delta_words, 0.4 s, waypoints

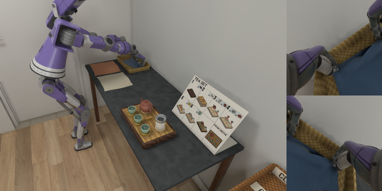R -1 847 1698, 0 100 0, 89 0 46, 0, tips 14 46 122, 21 56 126, 3 56 124, -13 52 122. L -82 847 1860, 0 100 0, -89 0 -46, 0, tips 17 -42 123, 22 -55 127, 4 -53 124, -13 -49 122. Base. Camera 1636, 2 59 81, 100 -3 0

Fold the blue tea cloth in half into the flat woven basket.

R right 0 open 75t501456502i500535498m501533502r500537499 L right 0 open 71t498540501i498467498m501465501r499463500 B500500500
